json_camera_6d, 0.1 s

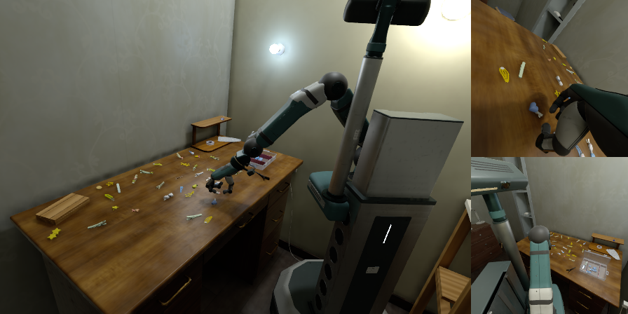R -66 150 1042, -11 91 40, -99 -8 -8, 14, tips 17 27 106, 17 67 108, 6 44 74. Base. Camera 1342, 8 -91 -41
{"arm": {"position": [-0.066, 0.150, 1.042], "rotation": [0.038, 0.407, -0.912, -0.993, -0.084, -0.079], "gripper": 0.014, "thumb": [0.017, 0.027, 0.106], "index": [0.017, 0.067, 0.108], "middle": [0.006, 0.044, 0.074]}, "base": [0.000, 0.000, 0.000]}

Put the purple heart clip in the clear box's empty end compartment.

{"arm": {"position": [-0.072, 0.156, 1.039], "rotation": [0.047, 0.408, -0.912, -0.993, -0.080, -0.087], "gripper": 0.014, "thumb": [0.017, 0.026, 0.107], "index": [0.017, 0.067, 0.108], "middle": [0.006, 0.044, 0.074]}, "base": [0.000, 0.000, 0.000]}
